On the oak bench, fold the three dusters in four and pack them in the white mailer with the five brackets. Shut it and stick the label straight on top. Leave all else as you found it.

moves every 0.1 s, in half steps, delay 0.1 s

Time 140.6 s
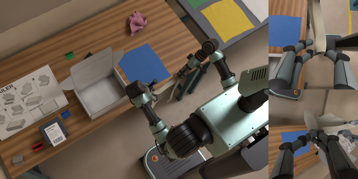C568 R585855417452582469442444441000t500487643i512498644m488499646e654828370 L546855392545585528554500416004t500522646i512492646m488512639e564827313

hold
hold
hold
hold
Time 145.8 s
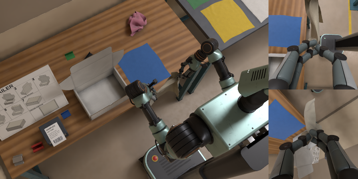C568 R585854417455584470511472405000t500488643i512498644m488498646e652828369 L546855392545585528554500416000t500511643i512501644m488511641e564827313

B500495500
B500485500
B500472500
R509500503501498502500 B500460500
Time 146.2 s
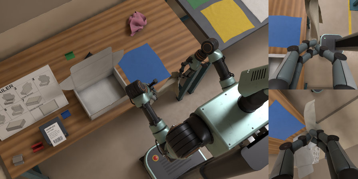C568 R586854418455584471511473404000t500488643i512498644m488498646e654828370 L547855393545584529554500416000t500511643i512501644m488511641e566827314

L513498506499500503500 B500450500
B500442500
L504498501 B500436500
B500433501
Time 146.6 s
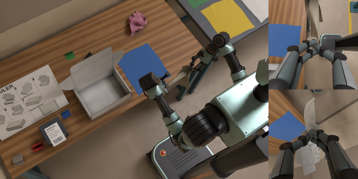C568 R604855429455584470512473404000t500488643i512498644m488498646e670828381 L565855404545585528554500416000t500511643i512501644m488511641e583827325

B500433501
B500434500
B500437500
B500444500
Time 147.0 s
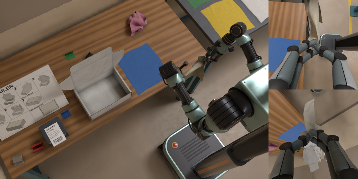C568 R627855444455584470512473405000t500488643i512498644m488498646e694828396 L588855419545585528554500416000t500511643i512501644m488511641e606827340

B500451500
B500461500
B500472500
B500484500
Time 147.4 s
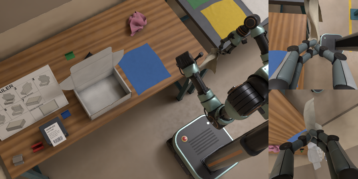C568 R646855456454584470512473405000t500488643i512498644m488498646e711828408 L607854431544585528554500416000t500511642i512501645m488511641e624827351

hold
hold
hold
hold
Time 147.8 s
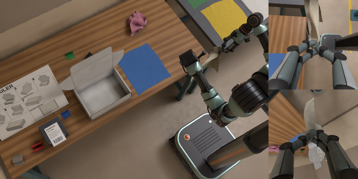C568 R649855458455584470512473405000t500488643i512498644m488498646e714828409 L610855433544585528554500416000t500511642i512501645m488511641e627827353

hold
hold
hold
hold
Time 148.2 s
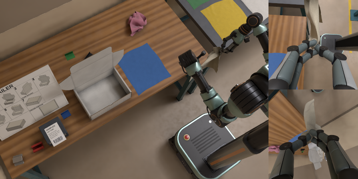C568 R649855458455584470512473405000t500488643i512498644m488498646e715828410 L610855433544585528554500416000t500511642i512501645m488511641e627827354

hold
hold
hold
hold
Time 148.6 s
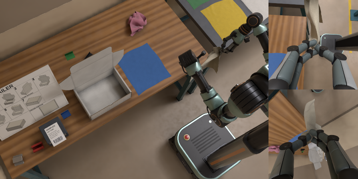C568 R648855458455584470512473405000t500488643i512498644m488498646e715828410 L609855433545585528554500416000t500511642i512501645m488511641e627827354

hold
hold
hold
R501502497 L501502497
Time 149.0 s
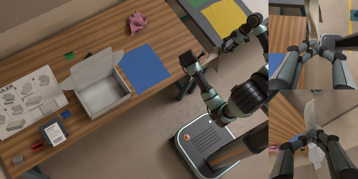C568 R649855458455584470512473405000t500488643i512498644m488498646e715828410 L610855433544585528554500416000t500511642i512501645m488511641e627827354

R501512497e501514502 L501512497e498514501
R501526497e499528503 L501526497e499528503
R502536499e499540503 L502536499e499540503
R500544500e500542500 L500544500e500542500
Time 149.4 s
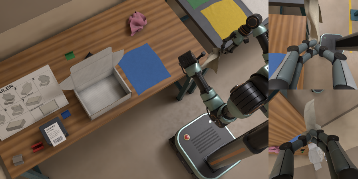C568 R649858457455584470512473405000t500488643i512498644m488498646e715830410 L610858433544585528554500416000t500511642i512501645m488511641e627830353

R502552499e502542499 L500552500e499542498
R501548497e502542499 L501548497e499542498
R501542497e500544500 L501542496e500544500
R501538497e498542501 L501538497e500542500
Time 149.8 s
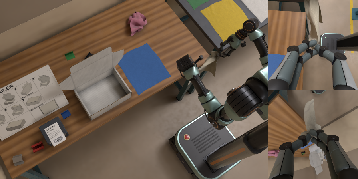C568 R649869458455584470512473405000t500488643i512498644m488498646e715842409 L610869433545585528554500416000t500511642i512501645m488511641e627841353

R501540497e498542501 L501540497e500542500
R501542497e500542500 L501542497e500542500
R500538500e499542503 L501538497e499542503
R500540500e499542503 L502540499e499542503
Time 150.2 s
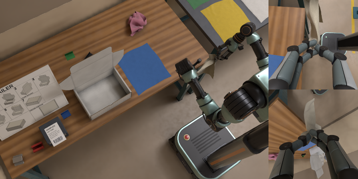C568 R649878457455584470512473405000t500488643i512498644m488498646e715850409 L610878433544585528554500416000t500511642i512501645m488511641e627850353

R501538497e498542501 L502538499e499542503
R501540497e500542500 L501540497e498542501
R501542497e500544500 L501542497e498544501
R502542499e501544502 L499542498e498544501
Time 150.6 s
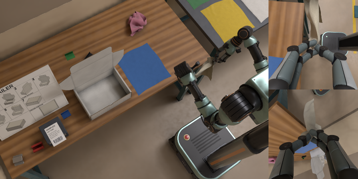C568 R649886458455584470512473405000t500488643i512498644m488498646e715857409 L610886433545585528554500416000t500511642i512501645m488511641e628857353

R502540499e501542502 L500540500e499542503
R499538498e498542501 L502538499e499542503
R499530498e496542501 L501530497e499542504
R501518497e497532503 L501518497e499532504
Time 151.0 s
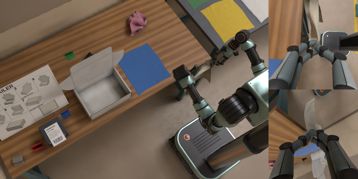C568 R649895458455584470512473405000t500488643i512498644m488498646e715866409 L610895433545585528554500416000t500511642i512501645m488511641e627866353

hold
hold
hold
hold
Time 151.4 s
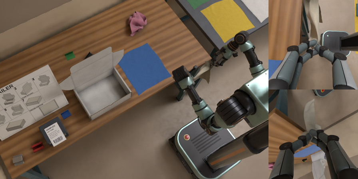C568 R649897458455584470512473405000t500488643i512498644m488498646e715870410 L610897433544585528554500416000t500511642i512501645m488511641e627870354

hold
hold
R499500503 L498500501
R496500506 L496500506
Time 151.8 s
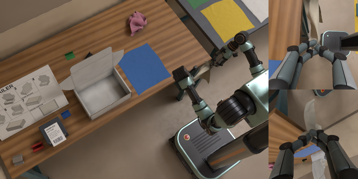C568 R649897457455584470512473405000t500488643i512498644m488498646e715870410 L610897433544585528554500416000t500511642i512501645m488511641e627870354

R492500513501500497500 L492502513499500503500
R487500519503500497500 L488504521
R483502525503500497500 L485504526499500503500
R482502529503500497500 L482504527499500503500
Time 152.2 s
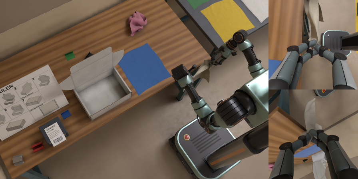C568 R647897460456585471512473404000t500488643i512498644m488498646e712870412 L608898435544586528554500416000t500510642i512501645m488511641e626869357

R482502529503500495500 L482504529499500503500
R480502530504500494500 L482506529499500503500
R480504530 L482506529499500504500
R482504529503502497500 L482504527
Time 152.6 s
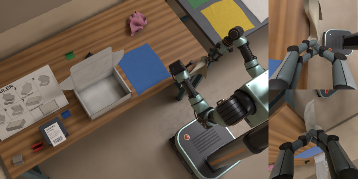C568 R643898467459587472511475404000t500488643i512498644m488498646e707869418 L604899442542587526554499416000t500510642i512501645m488511641e622869363

R482504527505502496500 L482504529499498503500
R480502528505500496500 L480504530499498503500
R480504530504500494500 L480506530497500505500
R480504530504500494500 L480506530497500505500
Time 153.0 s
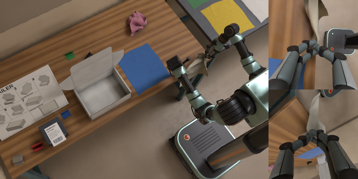C568 R639899473461588475510477403000t500488643i512498644m488498646e703867422 L600901448541588526554500416000t500510642i512501645m488511641e619867368

R480504530 L483504531497500505500
R482504529501500497500 L482504529497500505500
R482504529501500497500 L482506529498500507500
R482506529503500497500 L482506527498500507500
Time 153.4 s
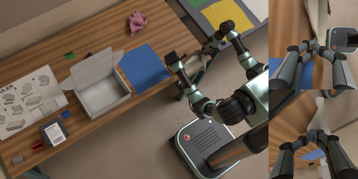C568 R634901480464590476509478403000t500488643i512498644m488498646e698865428 L596902455538590524554499416000t500510642i512501645m488511641e615865375

R480506528504500494500 L480504528497500505500
R480506528506500492500 L482504527497500505500
R481504525508500491500 L483506525497500505500
R485504520508500491500 L486504521497500505500
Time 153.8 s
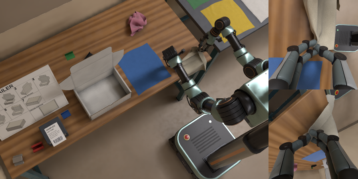C568 R630903486467592478509480402000t500488643i512498644m488498646e694862434 L592904461534592522554500416000t500510642i512501645m488511641e612862381

R492502513 L490502516
R496500508 L497500509499498503500
R499498503 L499498503
R500498500
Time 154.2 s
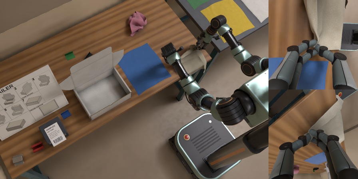C568 R628904490471594481508483402000t500488643i512498644m488498646e690859436 L589905465532593520554500416000t500510642i512501645m488511641e611859385

hold
hold
hold
hold
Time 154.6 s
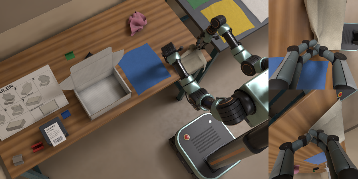C568 R628904490471594481508483402000t500488643i512498644m488498646e690859436 L589905465532593520554500416000t500510642i512501645m488511641e611859385

hold
hold
hold
hold
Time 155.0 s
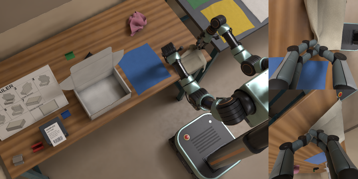C568 R628904490471594481508483402000t500488643i512498644m488498646e690859436 L589905465532593520554500416000t500510642i512501645m488511641e611859385

hold
L502498499
hold
hold
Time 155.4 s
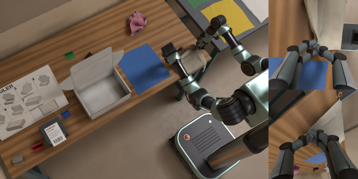C568 R628904490471594481508483402000t500488643i512498644m488498646e690859436 L589905465532593520554500416000t500510642i512501645m488511641e611859385

hold
hold
R500498500501502497500 L498500501
R497500505501504497500 L497500505499500503500
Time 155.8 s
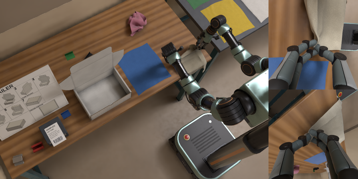C568 R628904490471594481508483402000t500488643i512498644m488498646e690859436 L589905465532593520554500416000t500510642i512501645m488511641e611859385

R493502511501506496500 L493502511497502505500
R489504518502508493500 L489504516496502508500
R484506522503510491500 L486506521495500510500
R483508525503510491500 L485508524495500510500
